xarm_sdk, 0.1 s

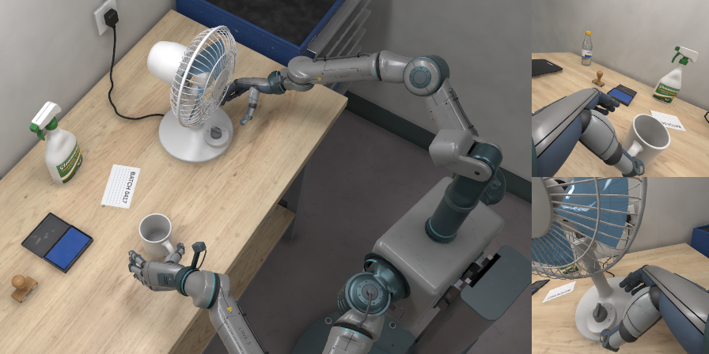R 696 13 89, -5 79 -61, 100 6 -1, 80, tips 15 0 122, 21 94 121, 4 95 123, -13 95 119, -28 94 102. L 500 433 103, 68 -42 -60, -52 -85 0, 93, tips 15 10 122, 21 -103 119, 4 -105 123, -13 -106 119, -28 -102 98. Camera -88 747 1517, 34 -39 -85, -70 -72 5
right.set_servo_cartesian([695.8, 13.0, 88.8, -179.2, -52.7, 92.8])
right.set_gripper_position(729)
right.move_thumb(14.6, -0.2, 122.1)
right.move_index(21.0, 94.2, 121.3)
right.move_middle(3.8, 95.1, 122.5)
right.move_ring(-12.9, 95.5, 119.0)
right.move_little(-28.0, 94.2, 102.2)
left.set_servo_cartesian([500.2, 433.4, 103.3, 179.7, -52.9, -31.2])
left.set_gripper_position(850)
left.move_thumb(15.0, 9.7, 122.0)
left.move_index(21.3, -103.4, 119.0)
left.move_middle(4.0, -105.0, 122.9)
left.move_ring(-12.5, -105.6, 119.4)
left.move_little(-28.3, -101.6, 98.4)

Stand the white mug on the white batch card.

right.set_servo_cartesian([696.0, 13.1, 88.7, -179.1, -52.8, 92.8])
right.move_thumb(14.7, -0.2, 122.1)
right.move_little(-27.9, 93.8, 102.8)
left.set_servo_cartesian([517.4, 415.6, 92.4, 180.1, -53.3, -30.5])
left.move_index(21.3, -103.4, 119.1)
left.move_middle(4.0, -104.9, 122.9)
